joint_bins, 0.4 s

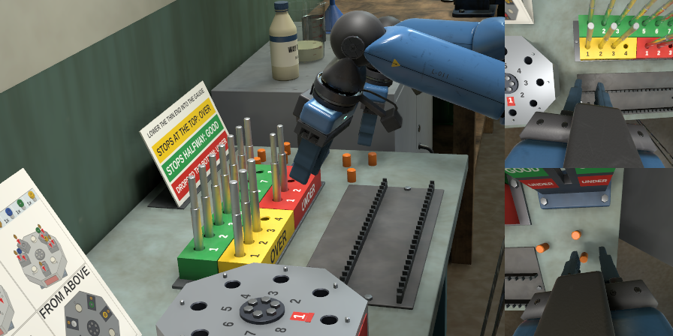R joints 32 -9 97 7 -77 -35, 380 -370 55, 22 1 -98, 5 -100 0, 38. L joints -3 -15 126 6 -88 -13, 419 174 203, 39 -12 -91, -30 -95 0, 28. Torso joints 827. Base. Camera 219 1328 681, 22 -90 -37, -98 -21 -8

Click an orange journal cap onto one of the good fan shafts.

122 126 131 121 122 151 103 128 128 128 128 128 128 75 128 128 128 128
